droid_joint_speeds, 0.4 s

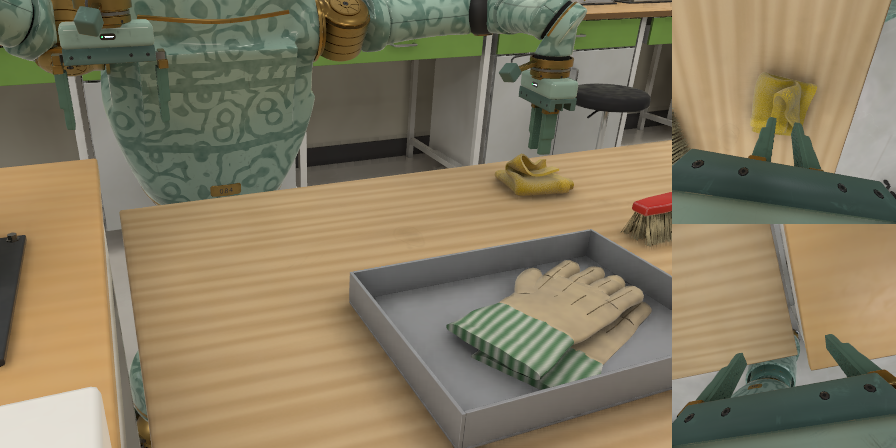R joints 150 48 -104 127 154 -106 109, 421 -182 186, 0 0 -100, 0 -100 0, 110. L joints 77 95 -52 109 131 -113 -47, 435 509 77, 1 1 -100, -99 16 -1, 23. Torso joints 130. Camera 1294 -195 412, -85 32 -42, 35 94 1

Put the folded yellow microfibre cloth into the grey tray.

[0.00, 0.00, 0.00, 0.00, 0.00, 0.00, 0.00, 0.00, 0.03, -0.02, 0.11, 0.00, 0.15, -0.20, 0.13, 0.79, 0.000]
